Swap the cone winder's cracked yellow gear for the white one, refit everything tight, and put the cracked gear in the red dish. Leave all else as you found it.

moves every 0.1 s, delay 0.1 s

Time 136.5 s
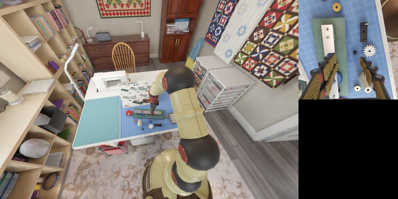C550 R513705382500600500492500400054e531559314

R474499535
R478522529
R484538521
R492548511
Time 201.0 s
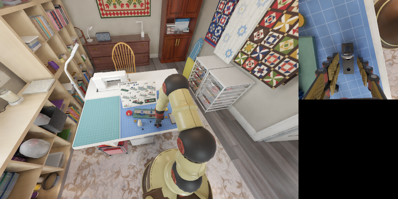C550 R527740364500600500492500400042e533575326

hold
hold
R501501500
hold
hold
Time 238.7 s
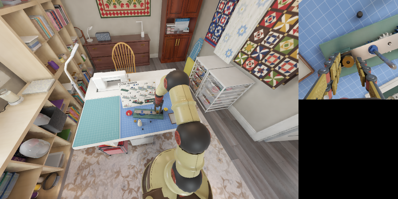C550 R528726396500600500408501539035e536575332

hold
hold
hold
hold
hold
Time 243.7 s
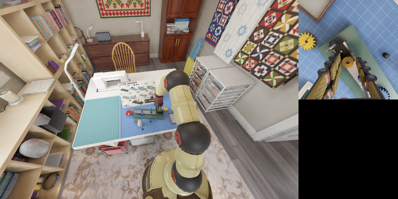C550 R528726396500600500448500414035e536575332

R501500499500437501500
R502501499500437500500
R501501499500437500500
R500501499500437500500
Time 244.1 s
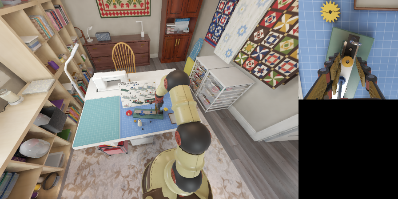C550 R529726395500600500534500406035e536575331

R501500500500437500500
R501500500500437500500
R501500500499437500500
R500501499499437500500
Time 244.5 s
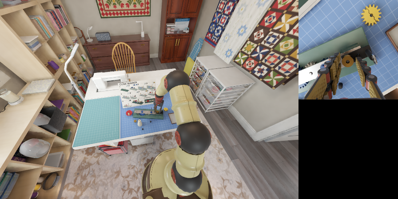C550 R529726396500600500594500467035e536575332

R500501500500437500500
R500501499500437500500
R501500499500436500500
R500500499500436500500
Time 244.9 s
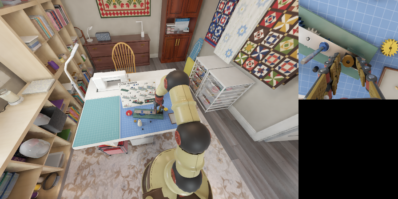C550 R529726396500600500585500553035e536575332

R500500500500437500500
R500501500500437500500
R500501499500437500500
R500501499500437500500
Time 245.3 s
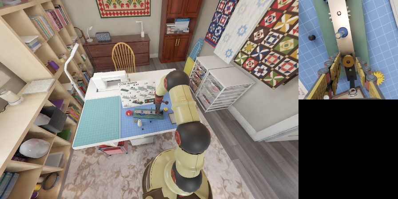C550 R528726396500600500511500599035e536575332

R500500499500437500500
R500500499499439500500
R500500499499442500500
R500501499500456501500
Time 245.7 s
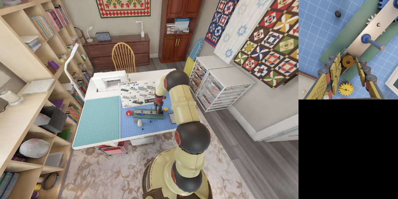C550 R528726396501600500430501572035e535575332

R501501499500478501500
R501500499
hold
hold
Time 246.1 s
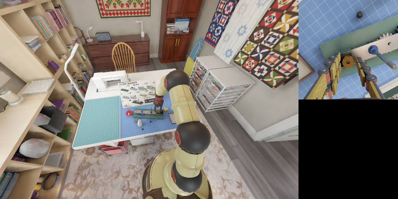C550 R528726396500600499408500539035e536575332

R500501499500500500480
hold
hold
R501500499
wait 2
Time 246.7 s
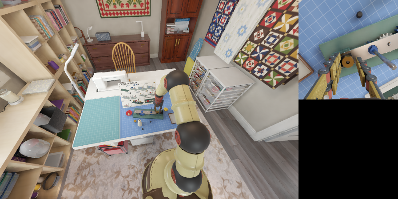C550 R528726396500600499408500539033e536575332

hold
hold
hold
hold
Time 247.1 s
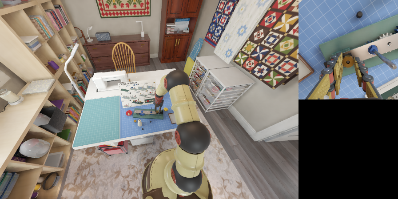C550 R528726396500600499408500539026e536575332

R500501499500511500500
R501501499501529500500
R501501499501546500500
R501501499500556500500
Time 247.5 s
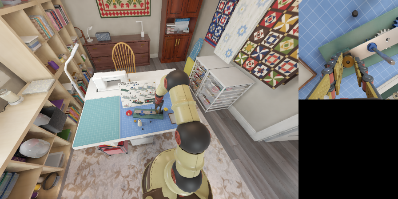C550 R528726396500600500416500555025e536575332

R501501499500560500500
R501501499500561500500
R501501499500561500500
R501501499500562500500
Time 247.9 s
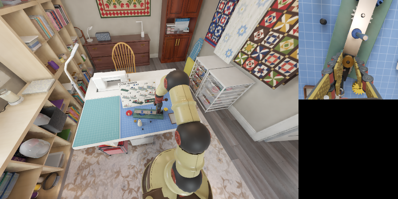C551 R528726396500600500483500599025e536575332

R501501498500562500500
R501501498500562500500
R501501498500561500500
R501501498500561500500
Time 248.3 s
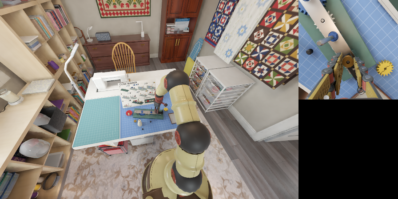C551 R528726396500600500565500576025e536575332

R501501498500562500500
R501501498500562500500
R501501497500562500500
R501501497500562500500
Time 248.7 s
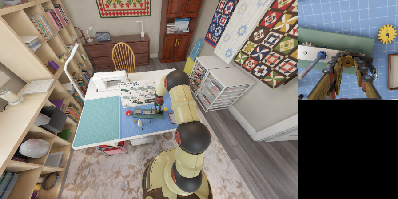C551 R529726396500600500600500500025e536575332

R500501497500562500500
R500501497500561500500
R500501498500561500500
R500501498500562500500
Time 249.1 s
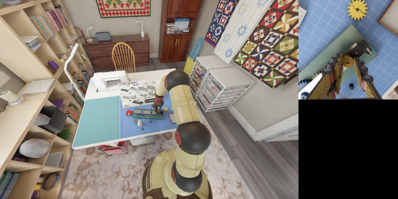C551 R529726396500600500564500423025e536575331

R500501498500556500500
R500501498500546500500
R500501498500538500500
R500501498500535500500
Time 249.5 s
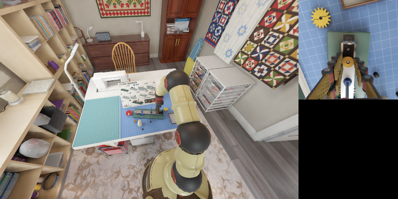C551 R528726396500600500492500400025e536575332

R501500499500489500500
hold
hold
hold
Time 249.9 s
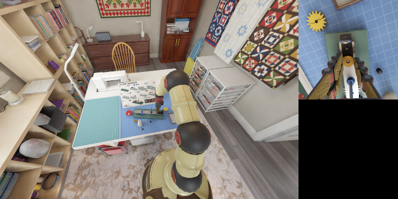C551 R528726396500600500488500401025e536575331

hold
R502500499500507500500
R502500499500515500500
R502500499500520500500
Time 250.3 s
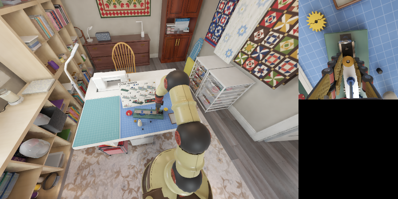C551 R528726396500600500482500402025e536575331

R502500499500520500500
R502500499500518500500
R502500498500515500500
R502500498500509499500
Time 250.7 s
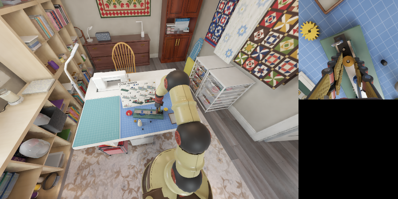C551 R528726396499600500458500409025e536575331

hold
hold
hold
R501500499500500500500
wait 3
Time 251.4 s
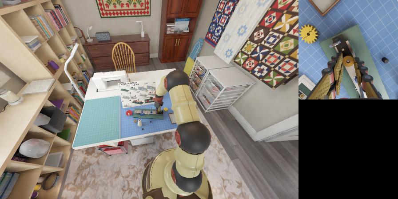C551 R528726396500600500453500412025e536575332

hold
hold
hold
hold
R501501499500500500517
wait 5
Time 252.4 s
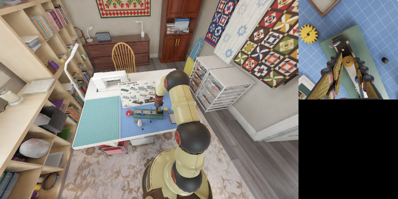C550 R528726396500600500453500412030e536575332

R500500500
hold
R500498499
R501493498
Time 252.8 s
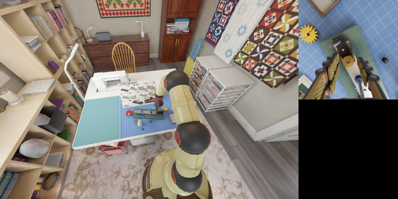C550 R528726396500600500453500412042e536575332

R501485498
R500472498500498500500
R496461498500495500500
R488456496500487500500
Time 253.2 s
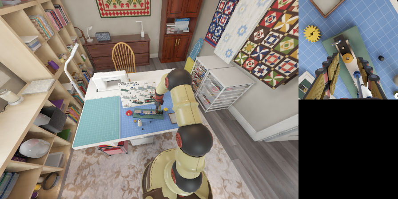C551 R528718395500600500455500411042e536571328

R481459492499478500500
R473469489499469500500
R468481488499464500500
R465494486499460500500
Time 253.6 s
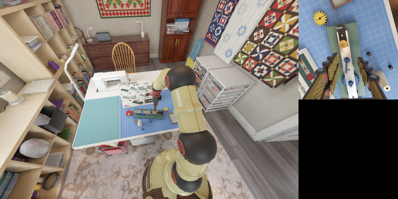C550 R519703393500600500487500401042e534561320

R464502486499459500500
R465508485499459500500
R466512486500460501500
R467515486500461501500
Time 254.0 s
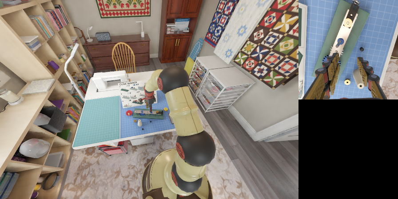C550 R505704387501600500544499410042e527561317

R468518487500461501500
R468520487500462501500
R468522487500462501500
R468524487500463501500
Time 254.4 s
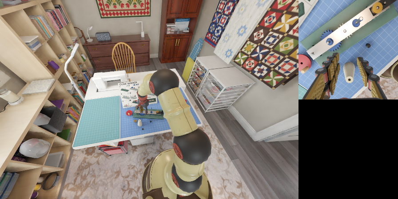C550 R491711383500600500584500446042e519564318

R469526487500464500500
R470528487500465500500
R471529488500465501500
R474530489500468501500
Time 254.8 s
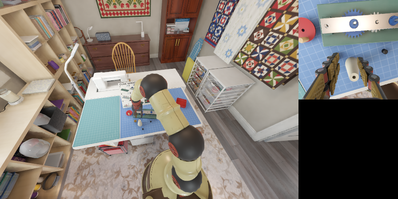C550 R478722378501600500600499495042e510571320

R478529491500473501500
R485525493500482501500
R492519495500490501500
R498509498500496501500
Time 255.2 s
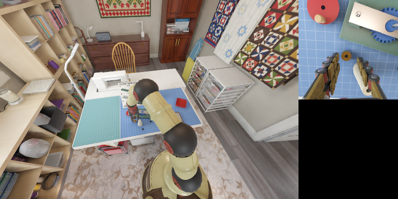C550 R470733375501600500596499528042e503579322

R501503499
hold
hold
R500507501
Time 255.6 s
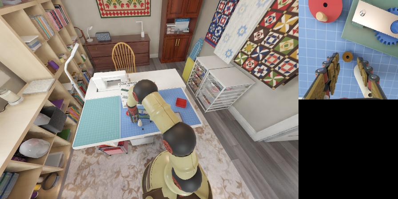C550 R469734374500600500595500530042e501581323

R499514503
R500517502
R500513501
R501507499
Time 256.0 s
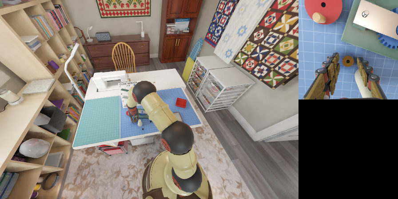C550 R469739375500600499595500530042e500584325

hold
hold
hold
hold
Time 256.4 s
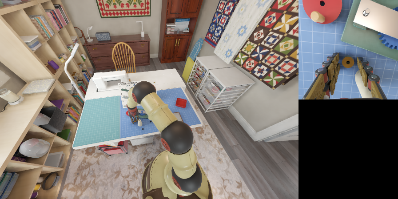C550 R469740375500600500595500530042e500585326

R501501500500499500479
hold
hold
hold
hold
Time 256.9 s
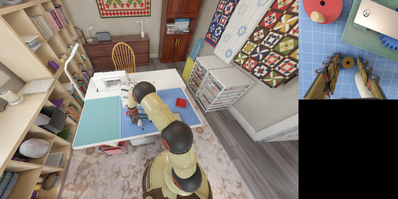C550 R469741375500600500595500531041e500585326

hold
hold
hold
hold
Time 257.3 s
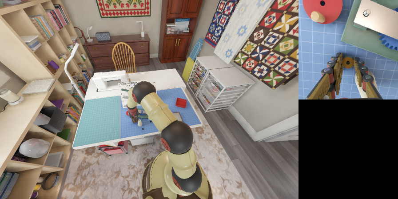C550 R469741375500600500595500531026e500585326

R501500499500500500493
R501496499500500500504
R501490499
R501484501500495501500
R502483504500486500500
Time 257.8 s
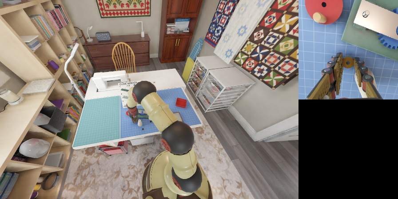C550 R469738375500600500595500531025e500584325

R501484509500474500500
R501486513500462500500
R501487514500454500500
R501488515500450500500
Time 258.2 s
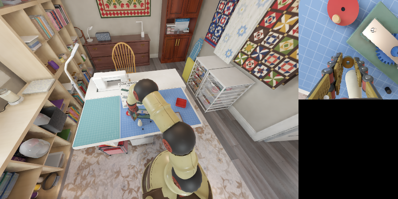C550 R469731380500600500574500568025e502581324

R501489516500449500500
R501490516500448500500
R500491516500448500500
R500491516501449500500
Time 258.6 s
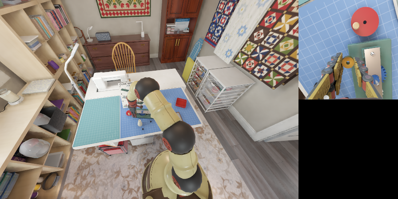C550 R469727386500600499510500599025e504580326

R501493515500449500500
R502493515500448501500
R501494516500448501500
R500494516501448500500
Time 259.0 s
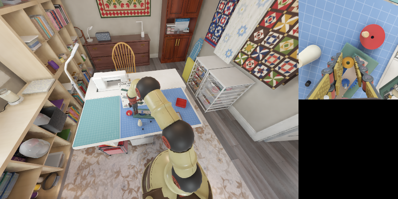C550 R469724393500600500441500581025e504580328

R501497515501449500500
R501499514500452500500
R501502512500461500500
R501505509501472500500
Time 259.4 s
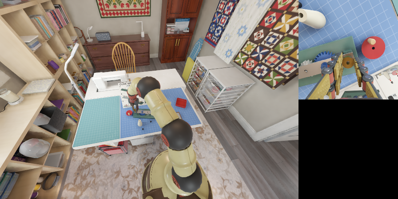C550 R469723399500600500403500524025e505582330

R501506504501484501500
hold
R501500499500499500500
hold
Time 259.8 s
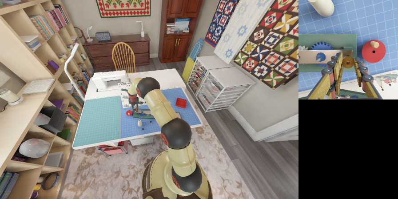C551 R469724401499600501400499505025e505584332

hold
R501501499500499500500
R501502498
R501503498
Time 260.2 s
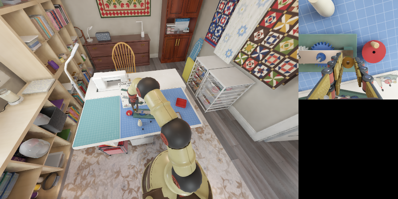C551 R469724401500600500400500504025e505584332

R501504498
R501504499
R501504499
R501504500
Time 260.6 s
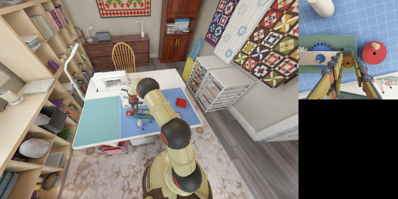C550 R469726400500600500400500504025e504585332

R501504499
R501504499
R501503499
R501503499
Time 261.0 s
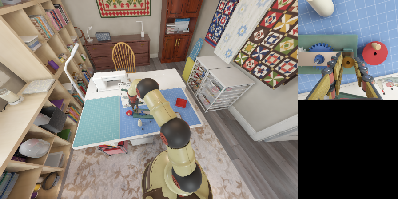C551 R469727400500600500400500504025e504586332

R501503499
hold
hold
R501500499
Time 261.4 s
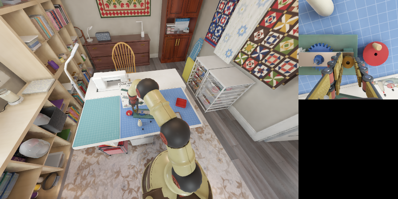C551 R469728400500600500400500504025e504587333

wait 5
R501500499500521501500
R501500499500543501500
R501500499500557500500
R501500499500561500500
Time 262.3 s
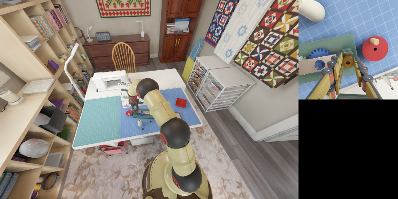C551 R469728400500600500405500532025e504587333

R501500499500563501500
R501500499500563501500
R501500499500563501500
R501500499500563501500
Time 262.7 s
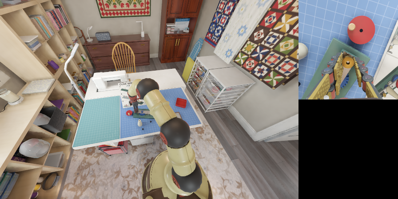C551 R469728400500600500463500593025e504587333

R501500499500563501500
R501500499500563501500
R501500499500563500500
R501500499500564500500
